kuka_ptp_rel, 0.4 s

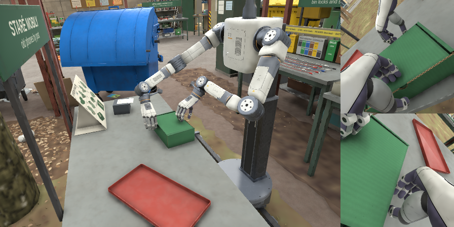R joints 58 13 -65 44 93 -64 -73, 630 -48 860, 0 0 -100, 3 100 0, 23, tips 15 28 125, 21 65 125, 4 66 125, -13 66 122, -27 68 109. L joints 36 20 -77 112 -1 -91 78, 450 -3 891, 9 0 -100, -100 0 -9, 43, tips 15 -17 124, 21 -76 126, 4 -74 125, -12 -77 122, -28 -79 109. Torso joints 798. Base. Camera 931 1049 1499, -32 -84 -45, -92 38 -6

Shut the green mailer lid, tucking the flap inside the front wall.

R: PTP_REL {A1 -0.01, A2 0.03, A3 -0.01, A4 0.08, A5 -0.02, A6 0.01, A7 0.06}
L: PTP_REL {A1 -0.11, A2 0.03, A3 -0.06, A4 -0.03, A5 -0.13, A6 0.09, A7 0.06}
L: GRIP(44.0)
L: SET_middle({middle_x 0.0, middle_y -2.6, middle_z 0.9})
